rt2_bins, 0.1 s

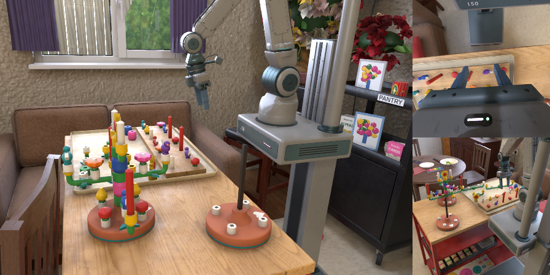R 353 -48 227, -23 -1 -97, -4 100 -1, 56. Base. Camera 741 1062 493, -33 -89 -32, -94 33 4

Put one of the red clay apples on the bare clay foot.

0 136 142 114 127 131 127 125 128 128 128
